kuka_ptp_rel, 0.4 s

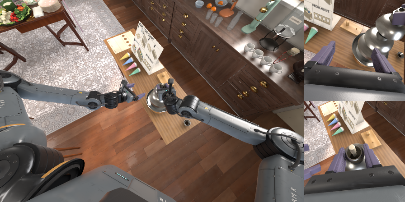R joints 77 20 -102 105 -22 -48 -74, 533 101 1117, 66 48 -58, 58 -81 0, 46. L joints 76 74 -124 129 15 -37 -105, 462 244 1075, 77 -27 -58, -32 -95 0, 94. Torso joints 590. Head 25 69. Camera 211 24 1697, 33 15 -93, 42 -91 0

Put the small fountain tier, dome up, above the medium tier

R: PTP_REL {A1 -0.51, A2 -0.24, A3 -1.30, A4 -0.78, A5 2.29, A6 0.14, A7 -1.30}
R: GRIP(36.2)
